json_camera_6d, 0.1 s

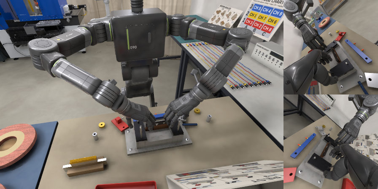R -8 126 651, 3 77 63, 98 -14 12, 56, tips 15 11 124, 21 83 125, 4 83 125, -12 83 122, -27 85 109. L 151 105 670, 3 77 63, 98 -13 11, 56, tips 15 -11 124, 21 -83 126, 4 -82 126, -12 -83 122, -27 -85 109. Base. Camera 638, -3 -77 -63
{"right": {"position": [-0.008, 0.126, 0.651], "rotation": [-0.177, -0.620, 0.764, 0.984, -0.136, 0.118], "gripper": 0.056, "thumb": [0.015, 0.011, 0.124], "index": [0.021, 0.083, 0.125], "middle": [0.004, 0.083, 0.125], "ring": [-0.012, 0.083, 0.122], "little": [-0.027, 0.085, 0.109]}, "left": {"position": [0.151, 0.105, 0.670], "rotation": [-0.170, -0.622, 0.765, 0.985, -0.133, 0.111], "gripper": 0.056, "thumb": [0.015, -0.011, 0.124], "index": [0.021, -0.083, 0.126], "middle": [0.004, -0.082, 0.126], "ring": [-0.012, -0.083, 0.122], "little": [-0.027, -0.085, 0.109]}, "base": [0.000, 0.000, 0.000]}

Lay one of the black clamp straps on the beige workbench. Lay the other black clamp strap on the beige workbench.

{"right": {"position": [-0.008, 0.129, 0.653], "rotation": [-0.173, -0.620, 0.765, 0.984, -0.134, 0.115], "gripper": 0.057, "thumb": [0.015, 0.011, 0.124], "index": [0.021, 0.083, 0.125], "middle": [0.004, 0.083, 0.125], "ring": [-0.012, 0.083, 0.122], "little": [-0.027, 0.085, 0.109]}, "left": {"position": [0.151, 0.106, 0.672], "rotation": [-0.173, -0.621, 0.764, 0.984, -0.135, 0.114], "gripper": 0.057, "thumb": [0.015, -0.011, 0.124], "index": [0.021, -0.083, 0.126], "middle": [0.004, -0.082, 0.126], "ring": [-0.012, -0.083, 0.122], "little": [-0.028, -0.085, 0.109]}, "base": [0.000, 0.000, 0.000]}
